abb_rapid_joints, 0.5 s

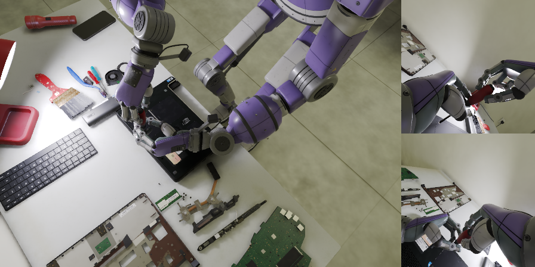R joints 80 33 -72 117 18 -75 59, 490 -13 156, 2 3 -100, 95 31 3, 13, tips 16 33 124, 24 62 126, 6 60 125, -10 43 55. L joints 32 4 -12 77 125 -35 -40, 497 -13 107, 21 -98 -2, -98 -21 -5, 10, tips 15 -30 124, 21 -55 125, 4 -54 125, -10 -35 99. Torso joints 231. Base. Camera 655 340 788, -35 -30 -89, -76 65 8
T_ROB_R: MoveAbsJ [80.4,32.7,-72.1,116.6,18.4,-75.0,59.3], vmax, fine, tool0;
T_ROB_R: g_MoveTo 12.7;
T_ROB_R: Set_thumb [15.6,33.0,123.7];
T_ROB_R: Set_index [24.4,61.8,125.7];
T_ROB_R: Set_middle [5.8,59.5,124.8];
T_ROB_R: Set_ring [-10.0,42.8,55.4];
T_ROB_L: MoveAbsJ [32.3,3.8,-12.2,76.5,125.1,-35.3,-40.2], vmax, fine, tool0;
T_ROB_L: g_MoveTo 9.5;
T_ROB_L: Set_thumb [15.0,-30.0,124.2];
T_ROB_L: Set_index [20.9,-54.6,125.4];
T_ROB_L: Set_middle [3.9,-54.5,125.2];
T_ROB_L: Set_ring [-9.6,-34.6,99.2];
Set_torso [231.1];
Set_base [0.0,0.0,0.0];

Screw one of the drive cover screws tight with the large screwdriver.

T_ROB_R: MoveAbsJ [73.1,14.2,-66.1,107.9,-0.4,-110.0,91.3], vmax, fine, tool0;
T_ROB_R: g_MoveTo 0.0;
T_ROB_R: Set_thumb [19.4,48.6,118.3];
T_ROB_R: Set_index [21.7,49.2,120.5];
T_ROB_R: Set_middle [5.8,57.4,123.7];
T_ROB_R: Set_ring [-9.9,42.7,55.6];
T_ROB_L: MoveAbsJ [32.4,3.7,-12.1,76.1,125.1,-35.6,-40.5], vmax, fine, tool0;
T_ROB_L: g_MoveTo 9.9;
T_ROB_L: Set_thumb [14.9,-29.3,124.2];
T_ROB_L: Set_index [21.4,-54.2,125.7];
T_ROB_L: Set_middle [3.8,-55.0,125.1];
T_ROB_L: Set_ring [-9.6,-34.7,99.0];
Set_torso [232.2];
Set_base [0.0,0.2,0.0];
